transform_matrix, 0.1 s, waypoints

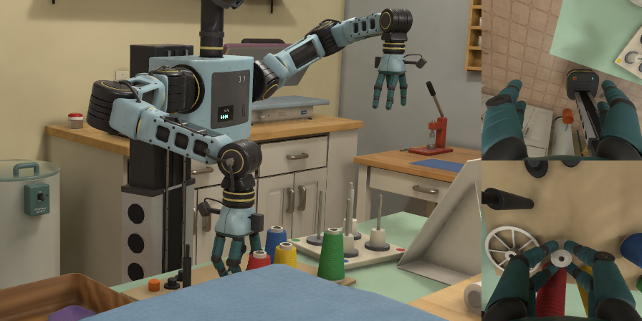R 431 -504 55, 0 0 -100, 7 100 0, 7, tips 19 -12 130, 19 11 130, -19 12 130, -19 -12 130. L 449 298 316, 0 0 -100, 0 -100 0, 112, tips 19 66 131, 19 -66 131, -19 -66 131, -19 66 131. Base. Camera 1075 -1655 524, -48 86 -19, 87 49 3
right matrix: -0.997 0.074 0.001 0.431 0.074 0.997 -0.002 -0.504 -0.001 -0.002 -1.000 0.055; gripper: 0.007; thumb: 0.019 -0.012 0.130; index: 0.019 0.011 0.130; middle: -0.019 0.012 0.130; ring: -0.019 -0.012 0.130
left matrix: 1.000 0.001 -0.003 0.449 0.001 -1.000 0.000 0.298 -0.003 0.000 -1.000 0.316; gripper: 0.112; thumb: 0.019 0.066 0.131; index: 0.019 -0.066 0.131; middle: -0.019 -0.066 0.131; ring: -0.019 0.066 0.131
base: 0.000 0.000 0.000

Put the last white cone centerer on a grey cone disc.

right matrix: -0.998 0.065 0.001 0.427 0.065 0.998 -0.002 -0.495 -0.001 -0.002 -1.000 0.113; gripper: 0.000; thumb: 0.019 -0.011 0.130; index: 0.019 0.006 0.129; middle: -0.019 0.007 0.128; ring: -0.019 -0.007 0.129
left matrix: 1.000 0.000 -0.001 0.449 0.000 -1.000 0.000 0.299 -0.001 0.000 -1.000 0.315
base: 0.000 0.001 0.000
